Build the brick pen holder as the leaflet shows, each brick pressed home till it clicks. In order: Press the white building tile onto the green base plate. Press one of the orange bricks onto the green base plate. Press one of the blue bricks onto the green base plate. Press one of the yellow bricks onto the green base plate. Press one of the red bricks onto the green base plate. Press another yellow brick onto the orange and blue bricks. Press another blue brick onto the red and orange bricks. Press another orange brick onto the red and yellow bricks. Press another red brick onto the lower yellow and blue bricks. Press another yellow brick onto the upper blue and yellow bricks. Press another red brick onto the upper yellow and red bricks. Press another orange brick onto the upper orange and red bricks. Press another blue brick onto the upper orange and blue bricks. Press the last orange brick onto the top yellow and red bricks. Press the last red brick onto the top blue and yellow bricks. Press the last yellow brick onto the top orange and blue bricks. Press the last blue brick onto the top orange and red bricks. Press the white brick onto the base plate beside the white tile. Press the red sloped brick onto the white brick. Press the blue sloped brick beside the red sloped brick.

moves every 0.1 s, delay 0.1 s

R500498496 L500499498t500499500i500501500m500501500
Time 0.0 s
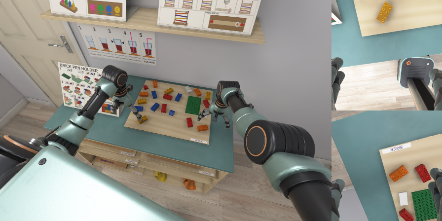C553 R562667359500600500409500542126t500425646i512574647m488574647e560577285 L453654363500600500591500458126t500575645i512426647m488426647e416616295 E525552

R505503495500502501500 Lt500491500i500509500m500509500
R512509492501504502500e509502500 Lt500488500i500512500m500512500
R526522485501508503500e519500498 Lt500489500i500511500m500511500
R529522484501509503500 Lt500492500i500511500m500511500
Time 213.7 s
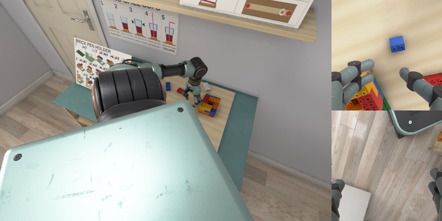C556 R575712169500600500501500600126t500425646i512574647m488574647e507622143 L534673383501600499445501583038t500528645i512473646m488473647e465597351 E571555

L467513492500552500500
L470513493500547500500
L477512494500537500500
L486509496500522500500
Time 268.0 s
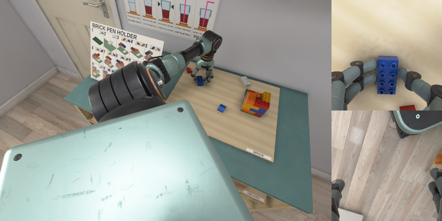C556 R575712169500600500501500600126t500425646i512574647m488574647e507622143 L550655407500600500400500498031t500525645i512477646m488477646e490597354 E571555

Lt500501500i500499500m500500501
Lt500488496i500509497m500508498
Lt500476490i500518493m500517494
Lt500467483i500526489m500525489
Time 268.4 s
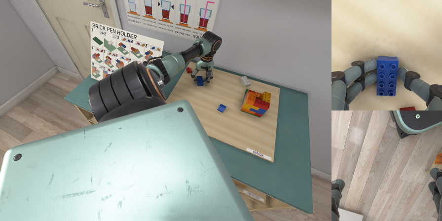C556 R575712169500600500501500600126t500425646i512574647m488574647e507622143 L550656407500600500400500498028t500524645i512478647m488478647e490598354 E571555

Lt500469485
L500493499i500527489m500525489
L501487499500499500500t500470485
L507481495500496500500
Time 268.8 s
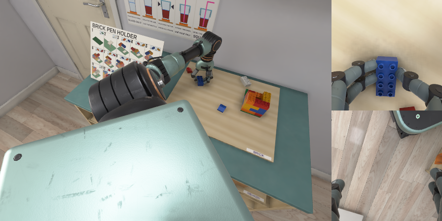C556 R575712169500600500501500600126t500425646i512574647m488574647e507622143 L550655407500600500400500498025t500521644i512479646m488479646e490597354 E571555

L517477490500491500500
L533475482500484500500
L547473474500477500500
L552474471500475500500
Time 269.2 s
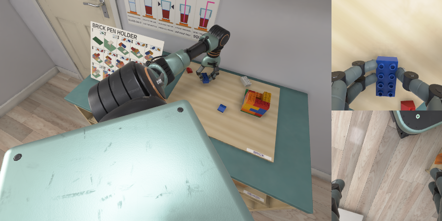C556 R575712169500600500501500600126t500425646i512574647m488574647e507622143 L558646403500600500401500484025t500521644i512479646m488479646e496597354 E571555

L553474470500474500500
L551476471500474500500
L551478472500474500500
L551483472500474500500
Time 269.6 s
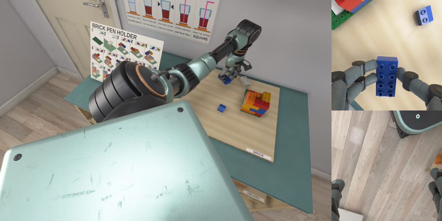C556 R575712169500600500501500600126t500425646i512574647m488574647e507622143 L580636391500600500414500448025t500521644i512479646m488479646e517597346 E571555

L552488471501474500500
L551492471501475500500
L548495473500476500500
L535498480500482500500
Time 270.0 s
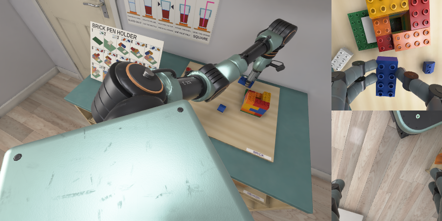C556 R575712169500600500501500600126t500425646i512574647m488574647e507622143 L602631379499600500440499420025t500521644i512479646m488479646e538589337 E571555

L520501488501489499500
L508504495
L501506499500499499500
hold
